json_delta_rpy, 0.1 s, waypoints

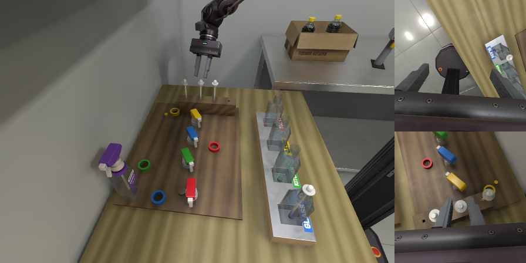R 205 -745 184, 54 20 -82, 34 -94 0, 26. L 441 -51 386, 0 0 -100, 0 -100 0, 110. Base. Camera 723 -284 562, -52 -49 -70, -67 74 -2

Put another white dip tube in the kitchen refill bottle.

{"right": {"position": {"x": -0.4, "y": -0.4, "z": -5.2}}, "left": {"position": {"x": -0.3, "y": 0.0, "z": 0.1}, "rotation": {"roll": -0.1, "pitch": -0.1, "yaw": 0.0}}, "base": {"forward": 0.1, "left": 0.1, "turn_left": 0.0}}
